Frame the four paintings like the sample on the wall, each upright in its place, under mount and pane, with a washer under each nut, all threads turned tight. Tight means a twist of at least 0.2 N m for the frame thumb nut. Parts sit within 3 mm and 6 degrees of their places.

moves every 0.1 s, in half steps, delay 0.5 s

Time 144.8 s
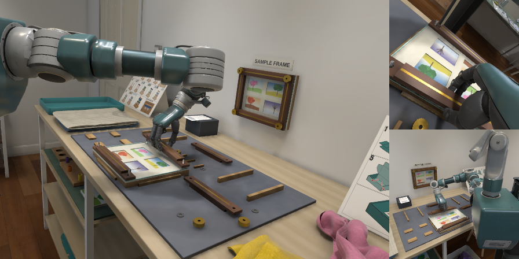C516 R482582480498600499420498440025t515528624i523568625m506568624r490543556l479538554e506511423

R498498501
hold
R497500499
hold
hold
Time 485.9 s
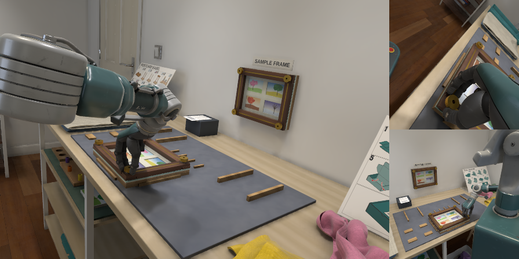C516 R463581427500600500430500571023t515529625i524566625m506567625r490540566l478539559e453514340

Rt502524492i498490496m500488496
Rr500500497l501501497
Ri498489496m499488495r500500497l501501498
Rt501522491m499487495l501501498
Rt501523491r500500497l500500498
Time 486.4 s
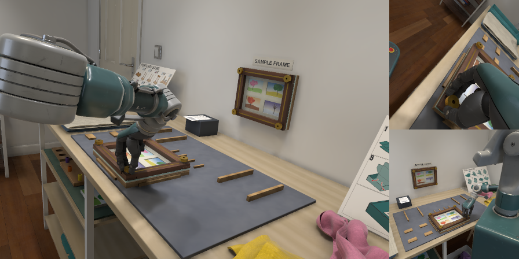C516 R463581427500600500430500571016t516532624i524562625m506566625r490540565l478539559e453514340

Rt502525490i498489496m500486495l500500498
R496498502499506498500t503529487i497487495m499484493r500501497l500500498
R497498504500520500500m499483493l500501498
R497498504500532500500r500501498
R499498503500538500500r499501498l500501499e477508475
R500498504500540500500
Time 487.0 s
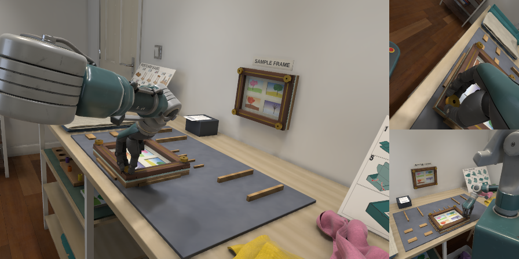C516 R463581427500600500430500571014t516534624i524560625m506566625r490540560l479540554e453514340

R500498504500540500500t500528487r499501499l500501499
R499498503500540500500
R499498503502540499500
R501498502502540499500
R501500502499542498500
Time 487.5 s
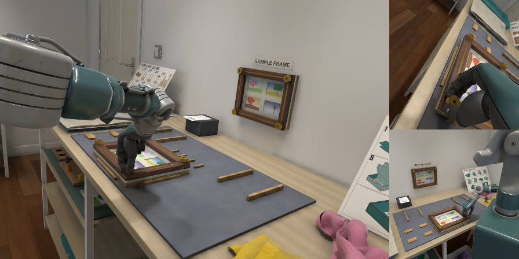C516 R462581427500600499447500585012t517535624i523559625m505565625r490542557l478541551e450514336

R502500504499536498500t498527488r500501500
R501498502500520500500
hold
hold
R504498503499514498500
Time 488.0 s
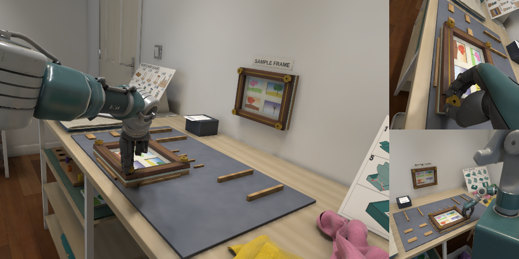C516 R462581427500600500479500598012t517535624i523559625m505565625r490542556l478542551e445513331

R504500503499530498500t498526489i498489496
R504500503500538500500
R505500502500538500500
R505500502499538498500e494504492
R504500500499538498500t497526489i498490496m501484493
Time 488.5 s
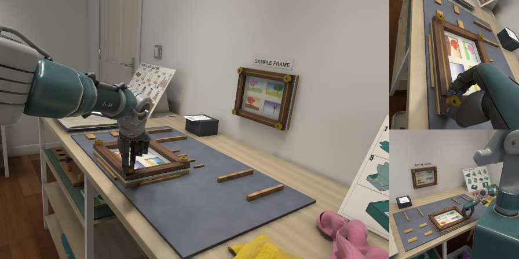C516 R462581427499600500492500600012t517535624i523559625m505566625r490543556l478542551e443512329

R504500500500538500500
R504500500500538500500
R506500499499538498500
R506500499499538498500
R505500497497538499500
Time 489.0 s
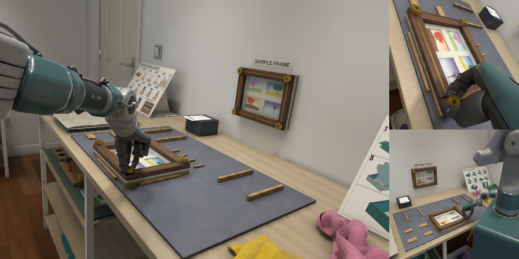C516 R462581428500600500523500597013t516534624i524559625m505565625r490543556l478542551e441510328

R505500497497538499500t500526489i498492497e507516506
R505500497497538499500
R507500497499536498500
R506500495499524498500
hold
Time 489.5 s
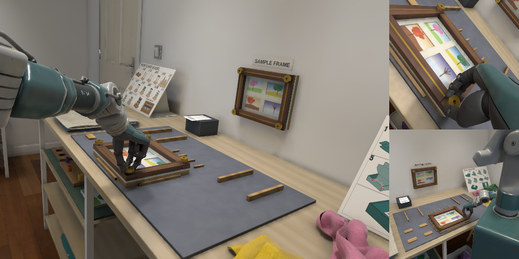C516 R462581428499600501553500585013t514534624i524558624m507566626r490543556l478542551e441513327

hold
R505500496497518499500
R503500496497534499500
R502500499499542498500t501525489
R502500499500544500500e530504530
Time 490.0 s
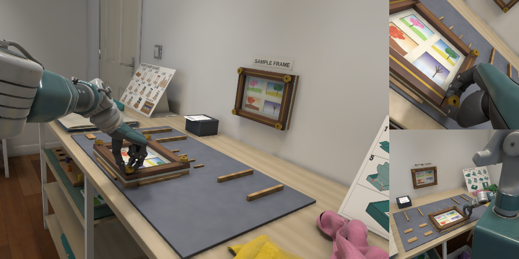C516 R462581429500600501573500569013t514534624i524558624m507567626r490543556l478542551e443516330

R501500497498544501500
R501500497497542499500
R501500497497542499500t503526489
R500500496498544501500
R500500496498544501500
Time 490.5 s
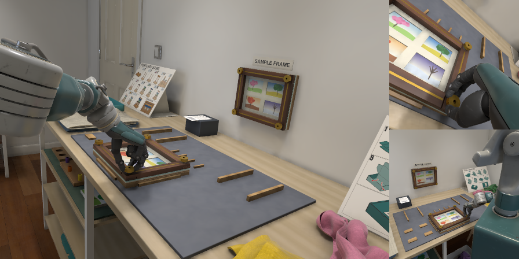C516 R462581429500600501586500552013t514534624i524558624m507567626r490543556l478542551e447516334

R500500496497542499500
R500500496497542499500
R500498496498540501500
R499498494500528500500t504526490m498482492
hold
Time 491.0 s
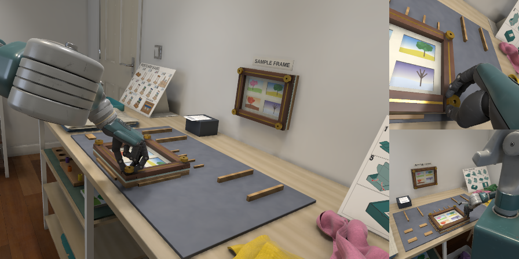C516 R462581430499600501598500517013t513534624i524558624m507567626r490543556l478542551e456515345

hold
Rt505526489
hold
hold
R497498499500500500500
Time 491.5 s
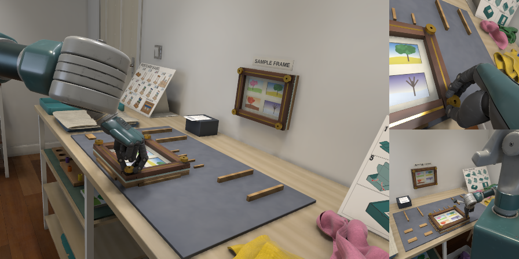C516 R463581430500600501599500488013t513534624i524557624m506567625r490543556l478542551e463513356

hold
hold
hold
R497498499500500500500
hold
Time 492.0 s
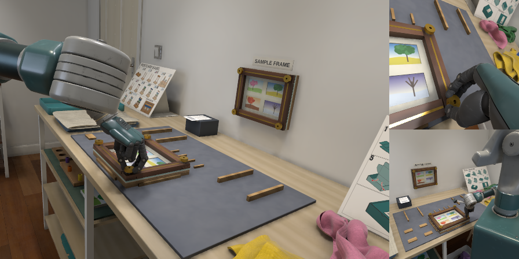C516 R463581430500600501599500488012t514535624i524558624m505567625r490543556l478542551e463513356

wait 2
Rt503518493i499496498m500486494
Rt501505499i500499500m500496499
Rt500499500i500501500m500501500
Rt500499500i500501500m500501500
Rt500499500i500502500m500502500
Rt500498500i500503500m500502500
Rt501492500i500508501m500506500r500499502l500499501
Rt501491500i500511501m501506500r500498503l500498504
Ri499510501m501503500r500499503l501497504
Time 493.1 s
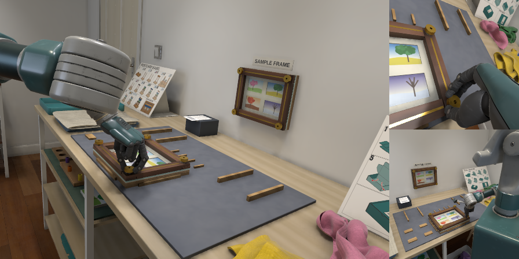C516 R463581430500600501599500489015t514533624i524558624m505568626r490543556l478542551e463513356

Ri500505500m501498499r500499506l501499505
Ri500501500m501496499
Rr500499505l500500503
hold
Rl500500502
R497500499500494500500r500500501
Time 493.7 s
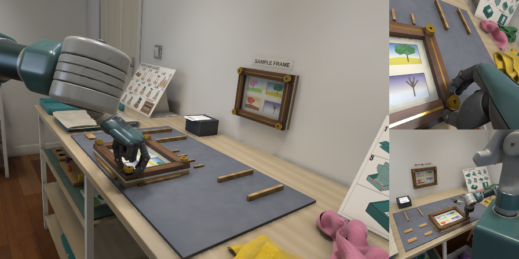C516 R463581430500600501599500489033t515524624i524570625m506575626r490541559l478540554e463513356

R496500497497470499500l501500501
R497498493497444499500
R496498491497430499500
R497496493500428500500
R496496497502426499500e432508417
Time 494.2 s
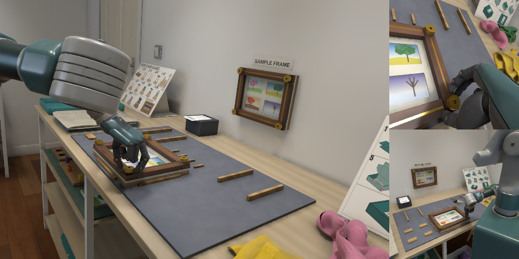C516 R463581430500600501599500489033t515523624i524571625m507571625r490540565l478539558e463513356

R497498499502426499500
R497500499500426500500
R499500498501426502500
R499498498503426501500e468478471
R499498498502426499500
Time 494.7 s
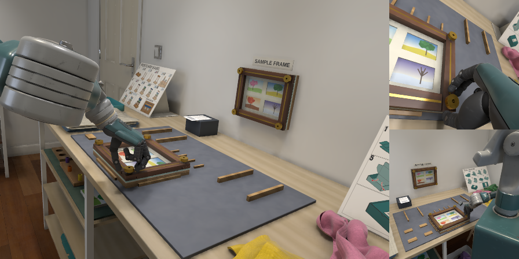C516 R462581429500600499594501533033t515523624i524571625m507571625r490540566l479539559e454515341

R499500498502428499500
R500500500500430500500
R501500502500430500500
R499500503502430499500
R498500501502428499500
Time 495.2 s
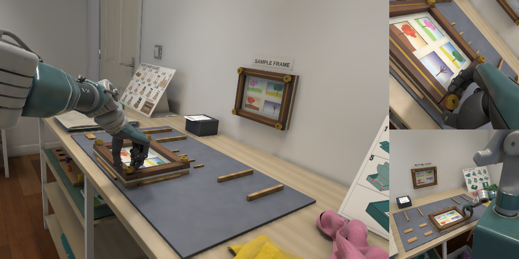C516 R462581428499600499554501584033t515523624i524571625m507571625r490540566l479539559e442512328

R496500502502430499500
R496500502500452500500
R496500502500478500500
hold
R497498499
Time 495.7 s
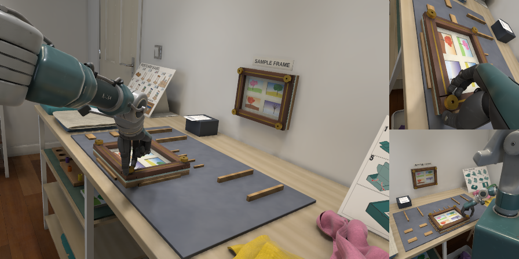C516 R463581428500600499495501600033t515523624i524571625m507571625r490540566l479539559e444507330

hold
hold
hold
hold
hold
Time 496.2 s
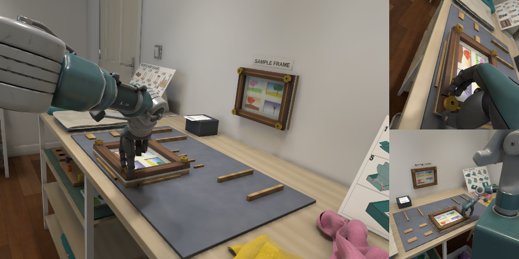C516 R463581428500600500462500592033t515523624i524571625m507571625r490540566l479539559e448509334

R499500498
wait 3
Rt500505500i500496500m500496500
Rt500510500i500490500m500490500
Rt500504499i500499500m500499500
Rt501513496i499494498m499495498r500500498l500500499
Rt502521493i498492497m499491496r500500497l500500497
Rt503525492i498489497m499488496l501500497
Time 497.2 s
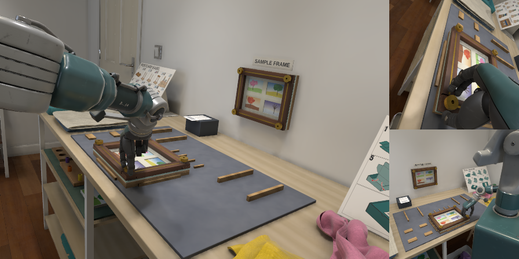C516 R463581428500600500462500592033t515523624i524571625m507571625r490540566l479539559e448509334

Rt503522492r500500497
Rt502519493i499493498m500491497r500500497l501501498
Rt503522492i499491498m500490496l500500498
Rt503525490i499490497m500488495r500500497l500500498
Rt503526489i498489496l500500498
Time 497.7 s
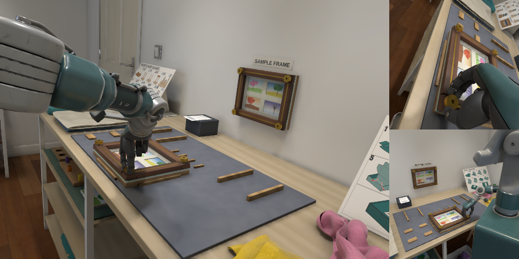C516 R463581427500600500462500592018t515531623i523563624m506566624r490540564l479539558e448509334

R497498504500508500500t503529488i498488496m500485494r500501497l500501498
R497498504500522500500l500501498
R496498502500536500500
R496498502500542500500t505529488r500501498l500501499
R499500503500542500500
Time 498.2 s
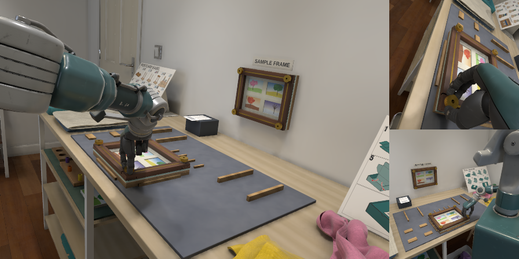C516 R463581427500600500462500592016t515532623i524562625m506565625r490540560l479540554e448509334

R499500503500542500500
R499498503500534500500t509529488r499502499e489496492
R499498503502520499500
hold
hold
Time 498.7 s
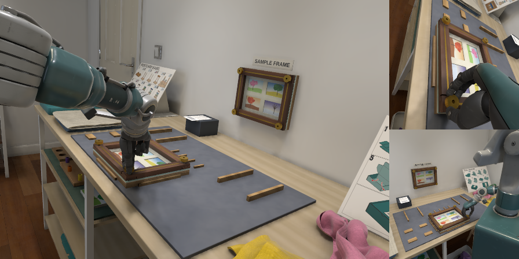C516 R462581427500600500485500599016t511532623i524561624m506565625r490541557l478541552e445507332

R501500502498510501500
R501500502498520501500
R503500501499524498500t510529488
R503500501499524498500
R503500501500516500500
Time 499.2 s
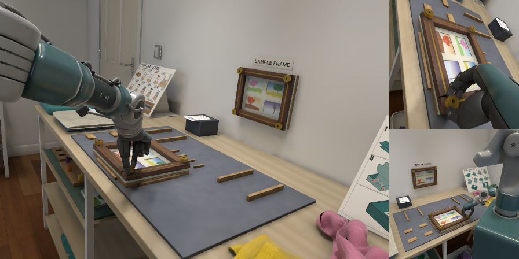C516 R462581428500600500505500600016t511532623i524561624m506565625r489543556l478542551e443505330

hold
Rt510528488
hold
hold
R502500499499514498500
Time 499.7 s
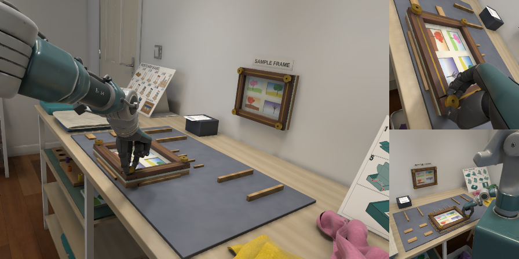C516 R463581428500600500520500598016t513532624i524561625m506565625r489543556l478541551e443504329

R504500498499526498500
R502500499499530498500
R502500499498528501500
R504500498498520501500
hold
Ri497486495m499484493
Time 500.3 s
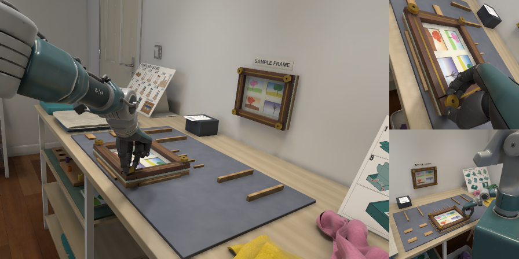C516 R463581428500600500524500597016t514532624i524562625m506565625r489543556l478541551e442504329

R505500497499502498500t499524490m499483493
hold
hold
R498500501500500500500t497524490i497489496
hold
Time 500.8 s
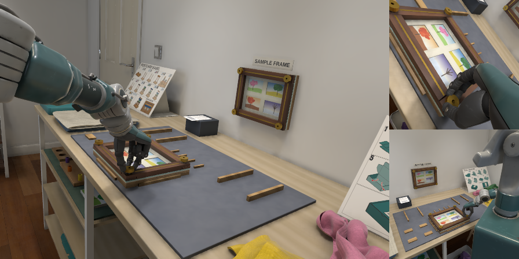C516 R462581428499600500541500591012t522535623i524561624m506565625r489543556l478541551e442505329

hold
Rt497524490i498490496m501484493
R498500501500500500500
hold
Rt496524490
hold
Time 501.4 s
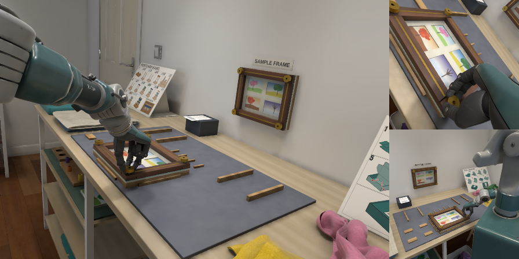C516 R462581428499600501541500591011t520535623i523559624m505564625r489543556l478541551e442505329

hold
R498500501t495525490i499491497
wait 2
Rt494525489
Rt496514495i499496498m500490496
Rt500501500i499500500m500499500
Rt500499500i500501500m500501500
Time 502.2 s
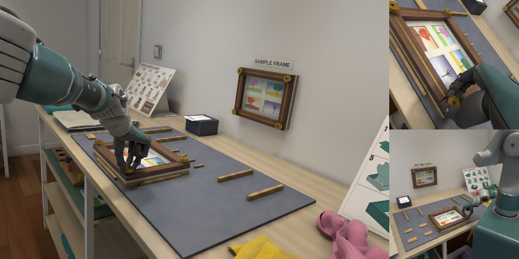C516 R462581428499600501541500591012t519534623i523558624m506564625r489543556l478541551e442506329

Rt500499500i500502500m500501500
Rt500498500i500502500m500502500
R498500501t500498500i500503500m500502500
Rt498491500i500509501m500507500r500499502l500499502
Rt497492500i500511501m500505500r500498506l500499503
Ri500507501m500502500r500499504
Rt498498500r501497504l501499505
Rt498499500r501498504
Rm500499500l501499504
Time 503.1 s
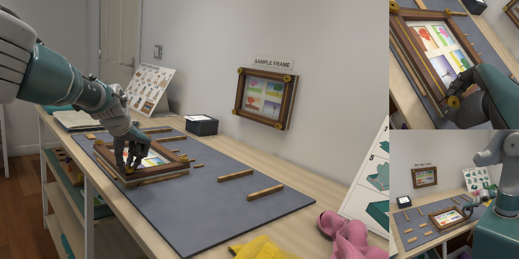C516 R462581428499600501541500591018t519531624i524561624m506568626r489543556l478541551e442506329

Rr500500502
R499500498499502498500r500500502
R501500497r500501501l500500501
Rr500501501
R498500501497500499500
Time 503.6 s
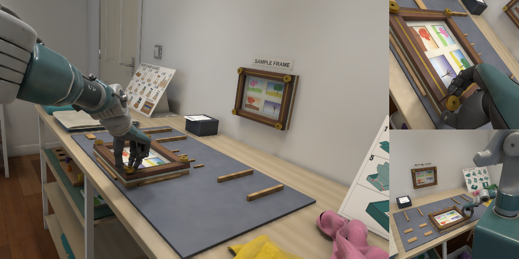C516 R462581428499600501541500591033t516523624i524571625m506572626r490539562l478540557e442506329

R498500501
hold
hold
Rt500504501i500495500m501494500
Rt500510501i500489500
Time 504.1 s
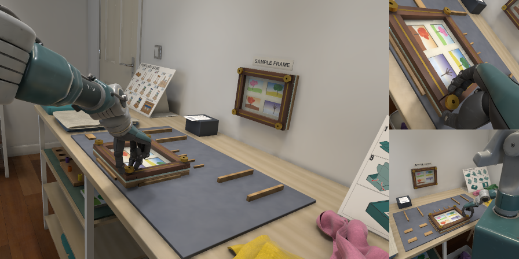C516 R462581428500600501542500591033t515523624i524571625m506571626r491540565l479539560e442506329

Rt500510500i500494500m500494500
Rt500506500i500494500m500499500
Rt500504498i499496499m500496498
Rt501514495i498492497m500491496r499500498l500500498
Rt502524491i498488496m499487495r500500497l501500497
Rt502526490i498487495m499487495r500500497
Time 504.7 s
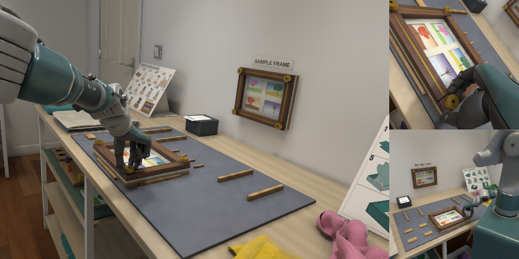C516 R462581428500600499542500591025t515527625i524566626m507567626r491540566l479539560e442506329

Ri498487495m499487494r500500497l501501497
Rr500500497
Rm500486495r500500497l500500498
Ri498488496r500500497l500500498
hold
R497498499500506500500t501526490i498487496m499485494r500501498l500501498
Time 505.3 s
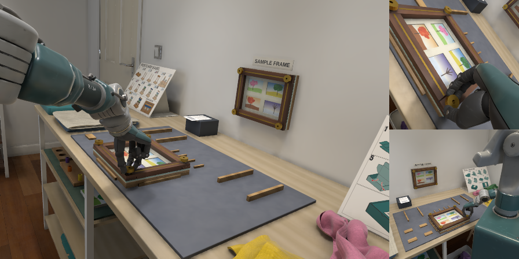C516 R462581428500600499542500591016t516532624i524562625m506565625r490540563l479539557e443506329

R497500499500516500500t500525490m499486494l500501498
R500500500500524500500t500524491i497488496r499501498
R502498499500530500500t500522491i497491496m500486494r499501499
R502498499500532500500t501520492i498493497m500487494l500501499
R504500498499532498500t502519493m499487495r500502499
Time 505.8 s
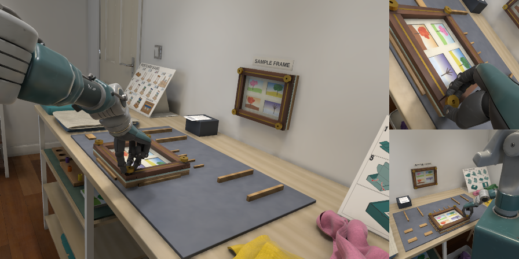C516 R462581428500600500542500591015t517533624i524561625m507565626r491540559l479540553e443506329

R504498498499526498500
Rt504521492m499486494
hold
hold
R503498496500512500500t505525490i498490496m499484493
